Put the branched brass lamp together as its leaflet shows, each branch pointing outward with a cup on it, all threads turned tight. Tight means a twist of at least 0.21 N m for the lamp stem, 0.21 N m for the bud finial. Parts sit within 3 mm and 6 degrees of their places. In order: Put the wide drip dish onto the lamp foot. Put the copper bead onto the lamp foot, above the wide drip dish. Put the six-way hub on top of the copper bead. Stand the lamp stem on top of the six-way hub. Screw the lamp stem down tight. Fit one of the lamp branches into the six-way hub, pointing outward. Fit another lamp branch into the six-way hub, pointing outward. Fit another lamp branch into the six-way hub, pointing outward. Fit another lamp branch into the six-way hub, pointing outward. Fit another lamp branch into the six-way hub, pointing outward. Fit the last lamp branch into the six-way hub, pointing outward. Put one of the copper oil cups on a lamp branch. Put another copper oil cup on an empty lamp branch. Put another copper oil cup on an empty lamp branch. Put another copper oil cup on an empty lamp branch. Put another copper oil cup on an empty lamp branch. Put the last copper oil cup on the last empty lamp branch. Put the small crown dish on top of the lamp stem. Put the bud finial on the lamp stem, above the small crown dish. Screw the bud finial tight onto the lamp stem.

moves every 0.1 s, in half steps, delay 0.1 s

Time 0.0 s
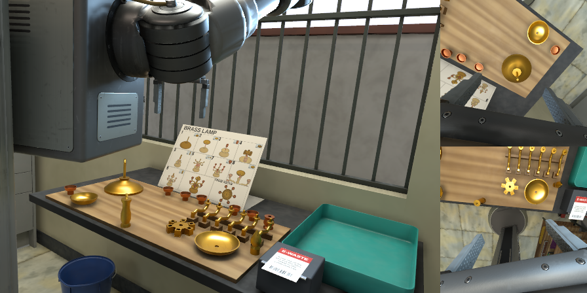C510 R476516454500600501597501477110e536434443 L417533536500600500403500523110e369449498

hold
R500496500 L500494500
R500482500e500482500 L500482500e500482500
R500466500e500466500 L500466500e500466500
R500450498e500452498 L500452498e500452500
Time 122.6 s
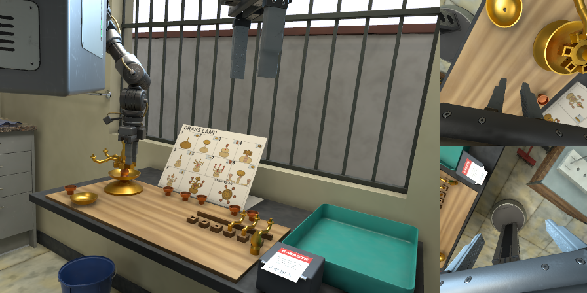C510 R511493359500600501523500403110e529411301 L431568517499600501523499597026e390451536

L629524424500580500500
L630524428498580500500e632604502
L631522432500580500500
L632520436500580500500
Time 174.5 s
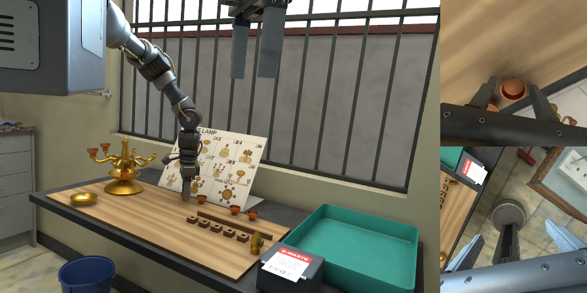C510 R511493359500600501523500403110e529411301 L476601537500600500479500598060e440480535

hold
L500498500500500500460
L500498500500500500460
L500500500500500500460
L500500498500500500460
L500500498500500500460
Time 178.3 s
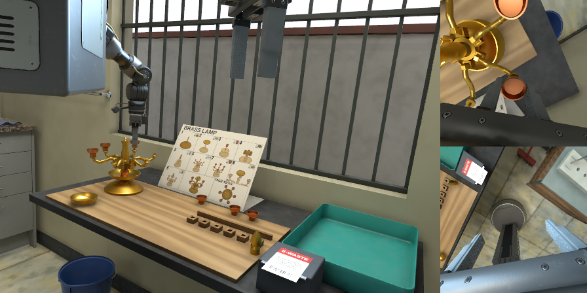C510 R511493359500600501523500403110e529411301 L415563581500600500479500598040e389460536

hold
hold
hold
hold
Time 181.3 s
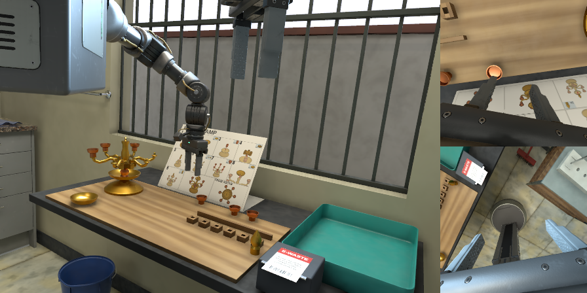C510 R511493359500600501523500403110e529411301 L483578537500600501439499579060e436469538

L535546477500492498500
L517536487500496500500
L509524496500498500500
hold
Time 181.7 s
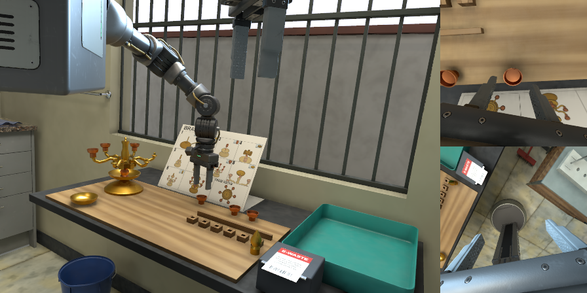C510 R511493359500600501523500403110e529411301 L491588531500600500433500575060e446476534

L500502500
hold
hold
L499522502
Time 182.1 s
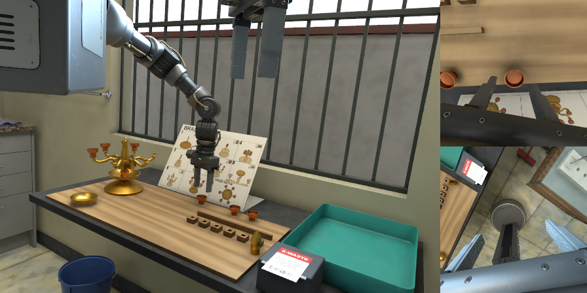C510 R511493359500600501523500403110e529411301 L492589531500600500433500574060e447477533

L499542504
L499550502
L500540502
L500530500
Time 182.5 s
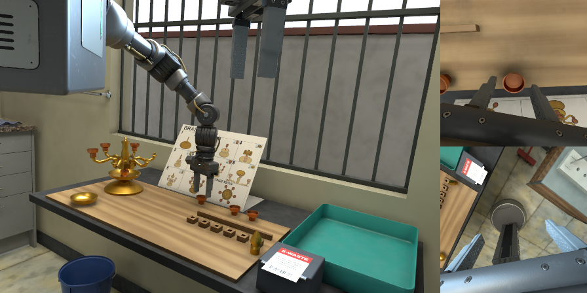C510 R511493359500600501523500403110e529411301 L491596531500600500433500574060e449481531

L500518500e507506494
Le508500498
hold
hold
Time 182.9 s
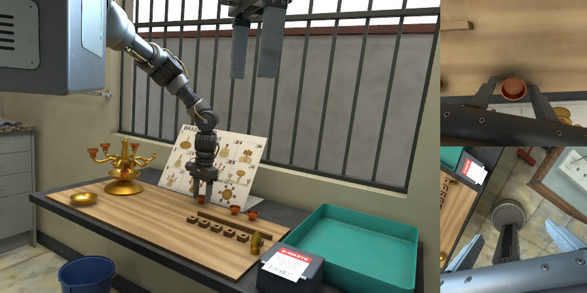C510 R511493359500600501523500403110e529411301 L491600532500600500433500574060e451484530

hold
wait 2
L498500499
hold
hold
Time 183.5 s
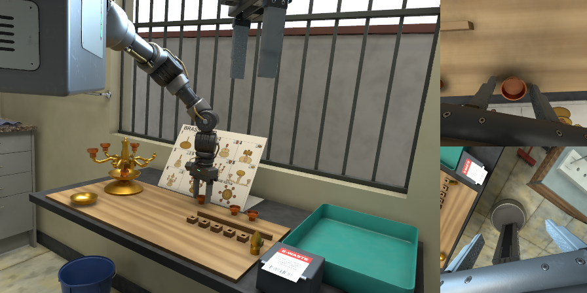C510 R511493359500600501523500403110e529411301 L491600531500600500433500574060e451484530

hold
L498500500500500500460
L498500500500500500460
L500500500500500500460
L500500500500500500460
L500500500500500500490
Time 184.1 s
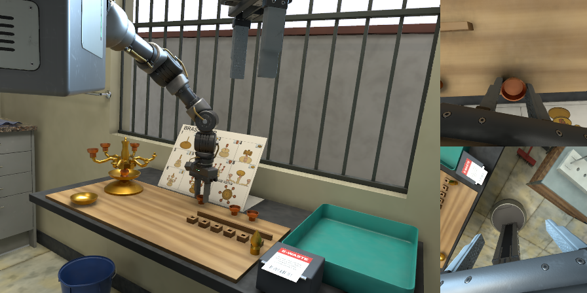C510 R511493359500600501523500403110e529411301 L491600531500600500433500574040e451484530

L500500500500500500490
L500492500500500500490
L500476500
L493458504
L479450514
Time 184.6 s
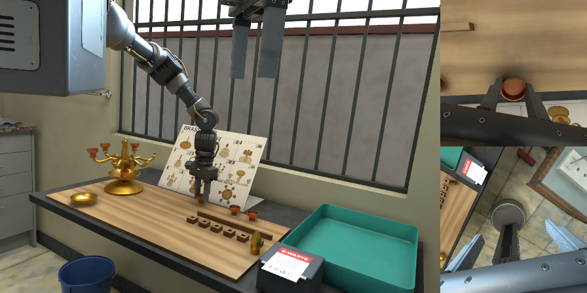C510 R511493359500600501523500403110e529411301 L491598531500600500433500574039e450483531

L457442527
L434434541
L416428552
L407426558
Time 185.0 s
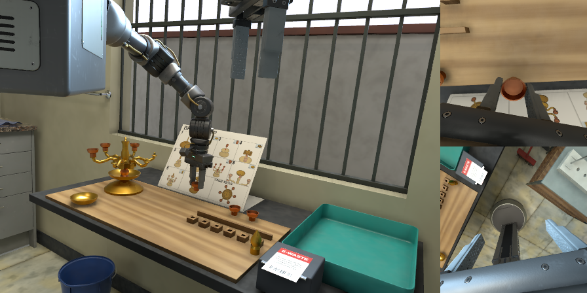C510 R511493359500600501523501403110e529411301 L484587536500600501433500574039e439475536

L404426561
L404424561
L407426558
L409428556
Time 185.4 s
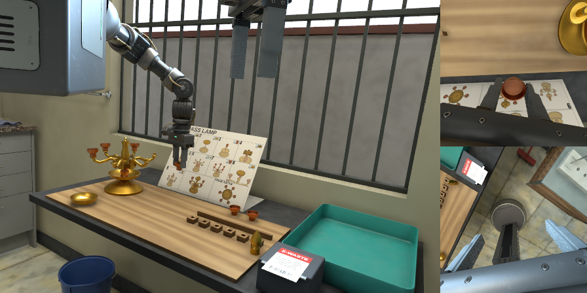C510 R511493359500600501523500403110e529411301 L465572549500600500433500574039e417465540

L416434552
L425442548
L436456541
L445468534
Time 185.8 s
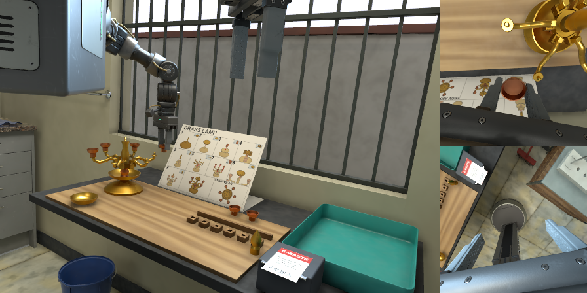C510 R511493359500600501523500403110e529411301 L448559559500600500433500574039e398460538

L461486524
L477504516
L489512507
hold
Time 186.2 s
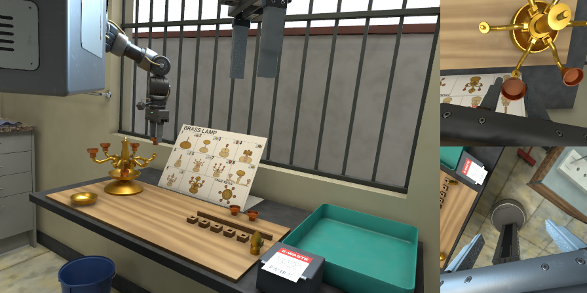C510 R511493359500600501523500403110e529411301 L439555565500600500433500574039e392459537

hold
hold
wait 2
L502500500
hold
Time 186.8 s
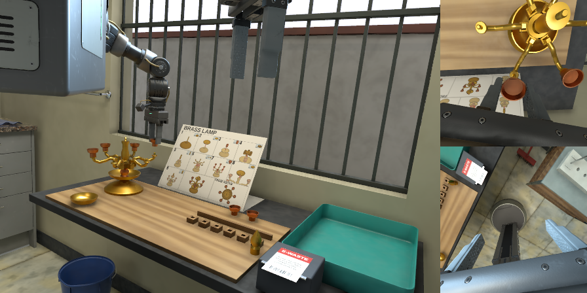C510 R511493359500600501523500403110e529411301 L439556565500600500433500574039e392459537

L502500500
hold
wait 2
L499514502
L499528502
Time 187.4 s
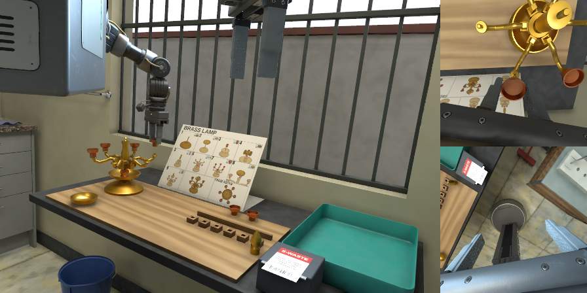C510 R511493359500600501523500403110e529411301 L439556565500600500433500574039e393460537

L499538502
L498536500502500500500
L498528500
L500518500
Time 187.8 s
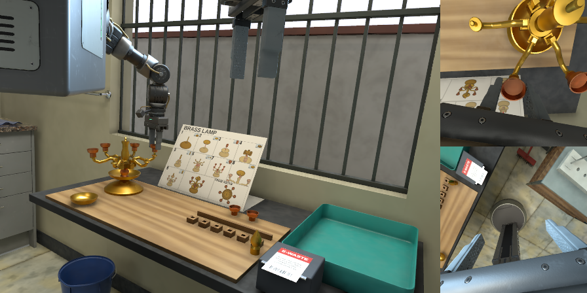C510 R511493359500600501523500403110e529411301 L439563566500600500433500574039e395460538

L500508500
hold
hold
L500500500500500500521
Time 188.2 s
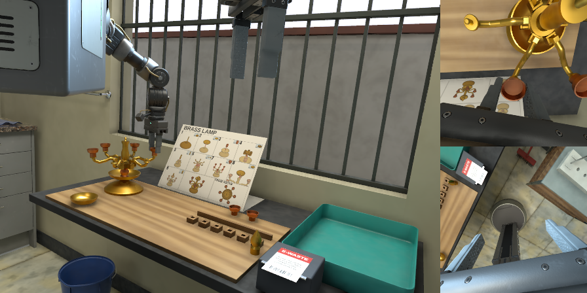C510 R511493359500600501523500403110e529411301 L439565566500600501433499574039e396461538

hold
hold
hold
L500496498
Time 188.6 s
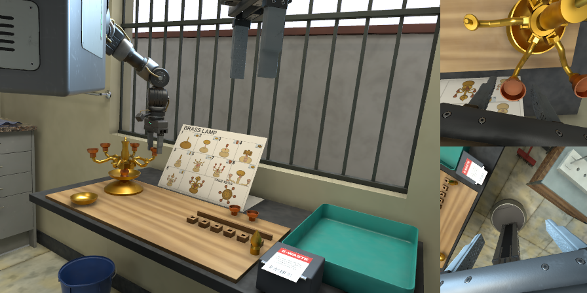C510 R511493359500600501523500403110e529411301 L439565566500600501433499574060e396461538

L500486498
L500472500
L500460500
L503454497500502500500
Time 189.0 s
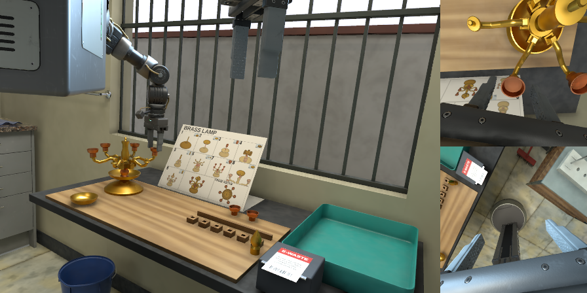C510 R511493359500600501523500403110e529411301 L439562566500600501433499574060e395460538

L517462485500506502500
L541476473500512502500
L571496455500524500500
L593512442498534500500
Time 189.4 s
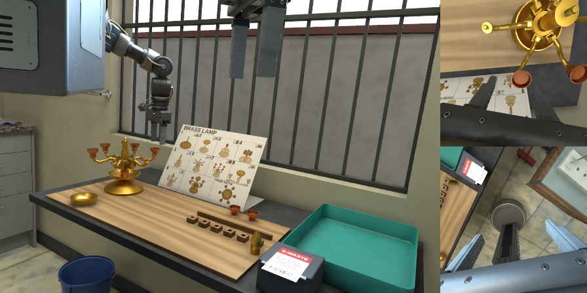C510 R510493359500600501523500403110e529411301 L444555562500600501438499578060e394459537

L607524432498544500500
Re500500502 L612530429500548500500e600510512
L615534424500550500500
L615534426500550500500
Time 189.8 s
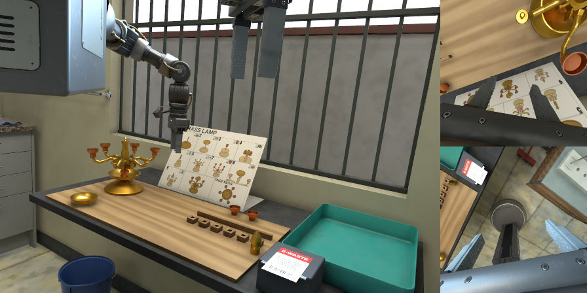C510 R511493359500600500523500403110e529411301 L465560548500600501464499593060e410462540

L611540423498552500500
L612540427500550498500
L613542426500552498500e624522475
L612544427500550500500
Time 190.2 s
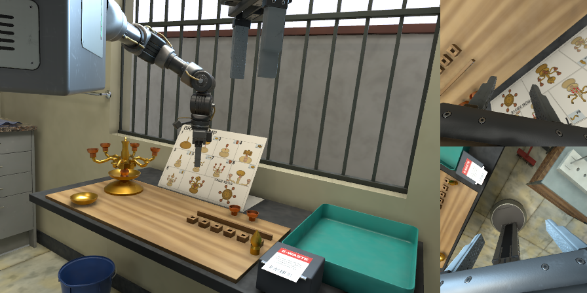C510 R511493359500600501523500403110e529411301 L488568533500600501499499600060e433465538

L608544430500550500500
L604548431500550500500
L594546437500548498500
L580546447500544498500
